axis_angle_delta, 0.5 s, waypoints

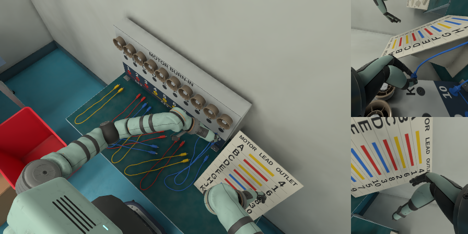R 460 -298 285, -10 -56 -82, 98 -18 0, 81, tips 13 -10 103, 18 89 104, 3 90 105. L 613 -46 222, 58 -21 -79, -4 96 -28, 1, tips 13 -29 104, 13 -49 105, 6 -37 53. Base. Camera 225 -132 1075, 36 27 -89, 66 -75 4

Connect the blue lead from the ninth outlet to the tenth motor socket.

right position: 0.0 0.0 0.0; rotation: -0.98 -0.14 -0.17 0.1; thumb: 0.0 0.0 0.0; index: 0.0 0.0 0.0
left position: 2.8 0.0 -3.4; rotation: -0.73 -0.15 -0.67 2.1; gripper: 0.0; thumb: 0.3 -2.1 -0.9; index: 0.4 2.1 -1.0; middle: 0.0 0.0 0.0
base: 0.0 0.0 0.0
